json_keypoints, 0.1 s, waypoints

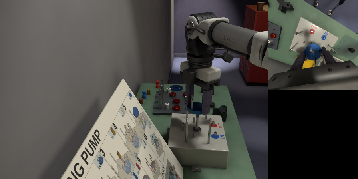R 609 16 993, 0 0 -100, -64 77 0, 57. Base. Camera 645 715 1348, 19 -90 -40, -98 -18 -5
{"arm": {"points": [608.5, 15.5, 1112.7, 633.3, -13.6, 992.6, 584.1, 45.6, 992.8]}, "base": [0.0, 0.0, 0.000]}

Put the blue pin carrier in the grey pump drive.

{"arm": {"points": [608.0, 14.0, 1103.9, 629.3, -11.1, 983.7, 586.2, 40.4, 984.1]}, "base": [0.4, -0.1, 0.000]}
